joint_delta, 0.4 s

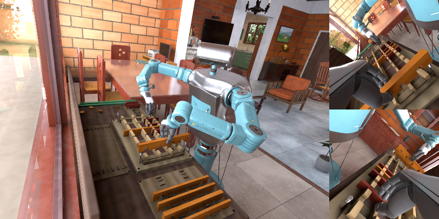R joints 111 59 -106 116 116 -50 -46, 440 -167 72, 1 1 -100, -1 100 1, 16, tips 14 31 125, 24 62 125, 7 61 126. L joints 85 53 -62 96 109 -80 -50, 509 213 114, 0 0 -100, 0 100 0, 12, tips 15 -33 124, 23 -59 125, 6 -59 125. Torso joints 203. Base. Camera 907 827 586, -47 -79 -40, -88 46 13

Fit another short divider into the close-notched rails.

R507608513426579385337501t501500500i500500500m500502500 L529372468523431547643488t501489497i499505499m499505497 B500500500
